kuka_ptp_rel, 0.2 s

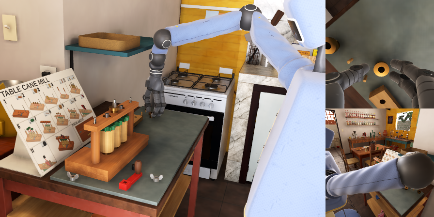R joints 126 40 -128 103 -68 23 -6, 778 -288 44, 2 4 -100, -91 42 0, 46, tips 0 -35 177, 15 33 178, -15 33 178. Torso joints 509. Base. Camera -29 1018 573, 47 -82 -32, -85 -52 6

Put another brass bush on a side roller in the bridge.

PTP_REL {A1 -0.19, A2 -0.04, A3 -0.01, A4 0.07, A5 0.16, A6 -0.20, A7 0.14}
GRIP(45.9)
